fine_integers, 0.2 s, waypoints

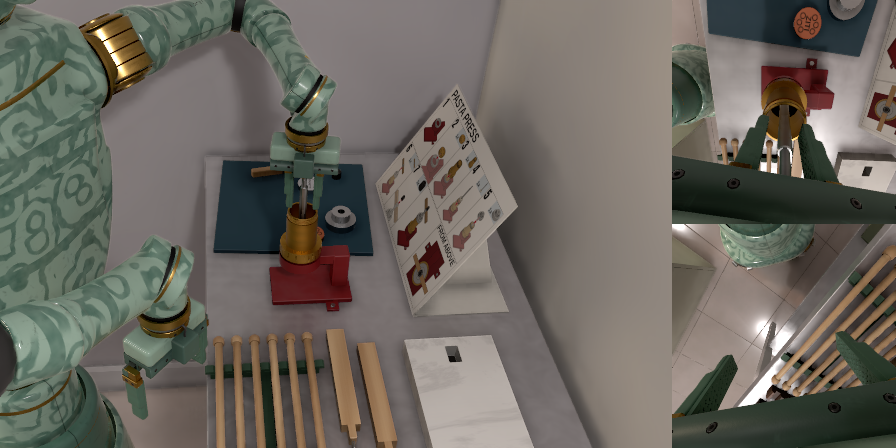R 348 15 149, 0 0 -100, 0 100 0, 110. L 300 409 205, 0 0 -100, 86 51 0, 34. Base. Camera 883 -502 1039, -38 67 -63, 84 54 7
34846,1498,14868,-5,31414,-5,11000,29970,40876,20542,-15616,-27236,-46,3420,0,0,0

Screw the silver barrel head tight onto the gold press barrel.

34850,1481,14869,-4,31409,0,11000,30008,40895,21697,-15619,-27238,-58,3420,-5,9,1
